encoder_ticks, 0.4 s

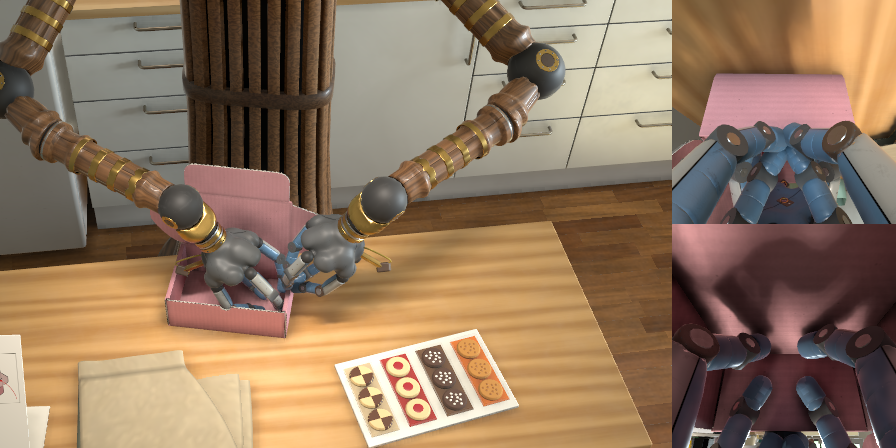R joints 36 57 -105 96 70 -48 -72, 597 98 886, 2 57 -82, -69 60 40, 41, tips 0 -30 179, 30 0 179, -1 31 179, -30 0 179. L joints 63 65 -107 105 87 -58 -98, 598 148 945, -1 -55 -84, 72 57 -38, 3, tips 0 11 179, 7 -1 177, -4 -11 180, -13 1 180. Torso joints 488. Base. Camera 1836 227 2365, -70 0 -71, -5 100 5
2457,2693,851,3139,2845,1497,1225,41,0,-30,179,30,0,179,-1,31,179,-30,0,179,2760,2793,827,3241,3040,1386,938,3,0,11,179,7,-1,177,-4,-11,180,-13,1,180,488,0,0,2048

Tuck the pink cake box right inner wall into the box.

2444,2726,851,3162,2820,1443,1287,41,0,-30,179,30,0,178,0,30,179,-30,0,179,2758,2797,836,3243,3048,1378,934,0,0,7,177,5,1,176,-1,-5,176,-5,0,176,488,0,0,2048
